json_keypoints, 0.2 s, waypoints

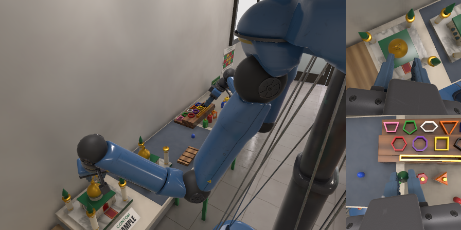R 451 -380 158, 49 7 -87, 16 -99 1, 19. L 508 408 204, 44 -23 -87, -56 -83 -7, 34. Base. Camera -8 714 754, 47 -72 -50, -84 -54 -1
{"right": {"points": [391.7, -388.4, 262.4, 447.8, -360.4, 158.2, 454.1, -398.7, 158.6]}, "left": {"points": [454.5, 435.0, 307.9, 492.8, 385.7, 202.0, 522.8, 430.1, 205.8]}, "base": [0.0, 0.0, 0.000]}

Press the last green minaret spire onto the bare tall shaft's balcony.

{"right": {"points": [390.1, -280.8, 262.8, 448.0, -264.4, 158.4, 450.5, -284.3, 158.6]}, "left": {"points": [486.9, 526.4, 308.5, 526.7, 479.6, 201.9, 556.7, 523.8, 207.3]}, "base": [0.1, 0.7, 0.000]}
